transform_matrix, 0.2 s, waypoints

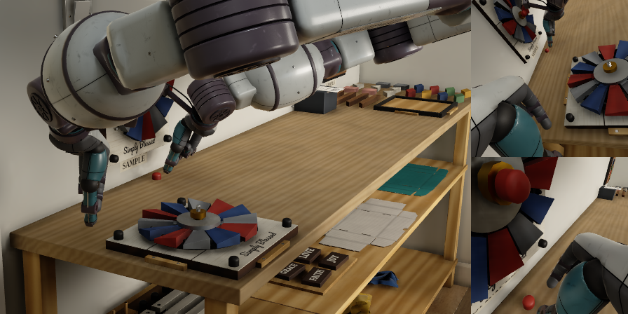R 853 79 44, 43 21 -88, 48 -88 3, 17, tips 21 32 153, 23 84 155, 9 54 93. L 601 502 97, 1 0 -100, -71 70 -1, 23, tips 21 -27 153, 22 -88 154, 9 -55 92. Base. Camera -402 1255 531, 65 -72 -27, -74 -67 2
right matrix: 0.766 0.478 0.430 0.853 0.433 -0.878 0.206 0.079 0.476 0.028 -0.879 0.044; gripper: 0.017; thumb: 0.021 0.032 0.153; index: 0.023 0.084 0.155; middle: 0.009 0.054 0.093
left matrix: -0.704 -0.710 0.005 0.601 -0.710 0.704 -0.003 0.502 -0.002 -0.006 -1.000 0.097; gripper: 0.023; thumb: 0.021 -0.027 0.153; index: 0.022 -0.088 0.154; middle: 0.009 -0.055 0.092
base: 0.000 0.000 0.000

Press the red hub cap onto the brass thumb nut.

right matrix: 0.766 0.478 0.430 0.852 0.433 -0.878 0.205 0.079 0.475 0.030 -0.879 0.043; thumb: 0.021 0.031 0.153; index: 0.022 0.084 0.155
left matrix: -0.704 -0.710 0.004 0.601 -0.710 0.704 -0.003 0.502 -0.001 -0.005 -1.000 0.096; thumb: 0.021 -0.028 0.153
